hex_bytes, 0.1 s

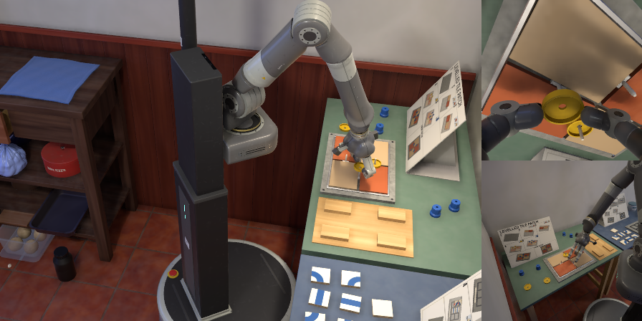R 436 1323 1611, 19 96 18, -34 -11 93, 38, tips 0 -31 158, 30 106 170, 0 30 160, -30 106 170. Base. Camera 1390, 0 63 78, 100 -1 0

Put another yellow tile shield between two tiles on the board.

8117F3823800800800D8A80080080080080C7F28008008008008137F3800800800
